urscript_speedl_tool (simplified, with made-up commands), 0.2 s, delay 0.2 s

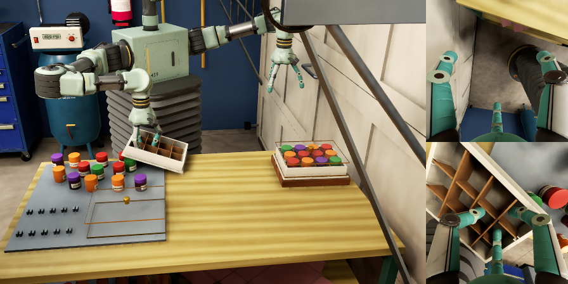R -246 683 1347, 0 100 0, -99 0 -13, 48, tips 0 -33 147, 27 16 147, -27 16 147. L 274 534 1588, 0 100 0, -62 0 -78, 142, tips 0 82 147, 71 -41 147, -71 -41 147. Base. Camera 769, 0 45 89, 100 0 0

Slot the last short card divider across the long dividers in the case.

right: speedl(in_tool([0.013, -0.001, 0.001, 0.00, 0.00, 0.00]), a=5)
right: rq_move(146)
right: set_thumb([0.000, 0.000, 0.000])
right: set_index([0.010, 0.002, -0.005])
right: set_middle([0.000, 0.000, 0.000])
left: speedl(in_tool([0.000, 0.000, 0.000, 0.00, 0.00, 0.00]), a=5)
left: rq_move(0)
left: set_thumb([0.000, 0.000, 0.000])
left: set_index([0.000, 0.000, 0.000])
left: set_middle([0.000, 0.000, 0.000])
set_base([0.000, 0.000, 0.00])
